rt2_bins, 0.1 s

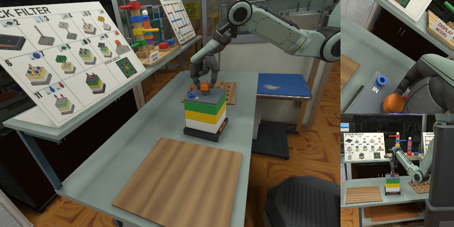R 580 285 215, -9 1 -100, 100 1 -9, 18, tips 19 30 149, 20 81 150, 8 54 76, -13 52 67. Base. Camera 316 914 494, 50 -70 -50, -85 -52 -12

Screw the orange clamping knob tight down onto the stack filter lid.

0 128 128 128 128 127 97 248 128 128 128 128 128 128 128 128 128 128 128 128 128 128 128
